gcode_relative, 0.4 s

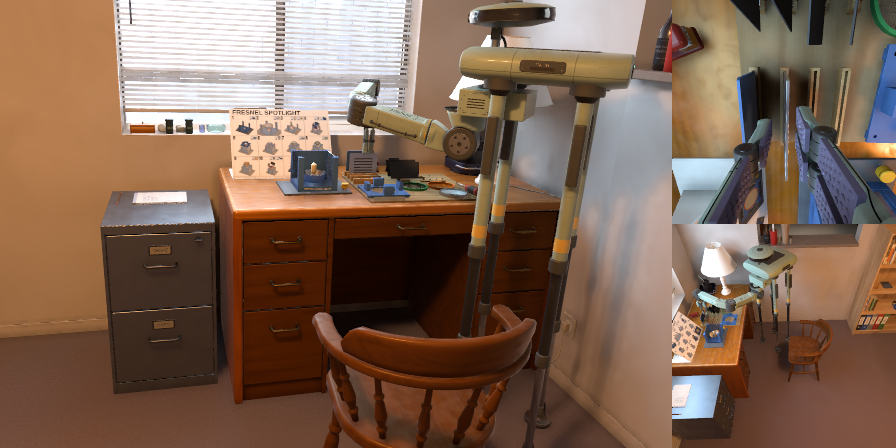R 699 -328 136, 0 0 -100, -65 76 0, 23. Base. Camera -252 1900 576, 41 -86 -31, -89 -45 5

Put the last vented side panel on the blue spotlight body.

G91 G1 X0.2 Y0.1 Z-25.1
